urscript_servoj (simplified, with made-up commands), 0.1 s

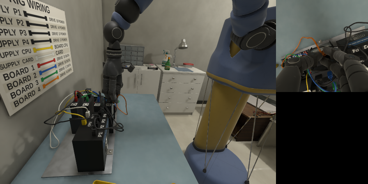R joints 154 41 110 101 15 33 136, 282 -957 974, 0 0 -100, 92 -38 0, 0, tips 0 -9 177, 15 11 179, -15 5 176. Torso joints 684. Base. Camera 787 -902 1231, -91 9 -41, 7 100 7
servoj([2.6911, 0.7081, 1.9119, 1.7544, 0.2611, 0.5722, 2.3736])
rq_move(255)
set_thumb([0.000, -0.009, 0.177])
set_index([0.015, 0.011, 0.179])
set_middle([-0.015, 0.005, 0.176])
set_torso([0.684])
set_base([0.000, 0.000, 0.0000])

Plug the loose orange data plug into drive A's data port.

servoj([2.6908, 0.7096, 1.9119, 1.7491, 0.2608, 0.5741, 2.3744])
set_thumb([0.000, -0.001, 0.173])
set_index([0.015, 0.001, 0.175])
set_middle([-0.015, 0.003, 0.175])
set_base([0.000, 0.000, -0.0004])
